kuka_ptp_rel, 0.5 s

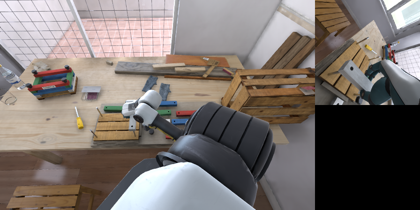R joints -13 20 125 23 -69 -36, 386 -278 164, 22 -26 -94, 76 65 0, 26, tips 15 26 124, 25 66 125, 6 66 125, -10 42 56, -22 41 51. Torso joints 450. Base. Head -51 54. Camera 36 -61 793, 37 -45 -81, -77 -64 0

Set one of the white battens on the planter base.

PTP_REL {A1 -0.18, A2 -0.79, A3 -1.67, A4 -0.24, A5 1.54, A6 -1.16}
GRIP(10.7)
